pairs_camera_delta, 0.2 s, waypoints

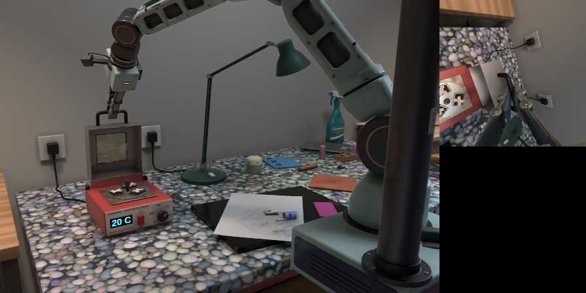R -300 -100 1058, -35 60 72, -39 -79 47, 9. Base. Camera 1176, 0 -97 -22

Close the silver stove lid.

position x=+35 y=+20 z=-52 rotation rx=+0.0 ry=-0.7 rz=-0.2 grip=-2
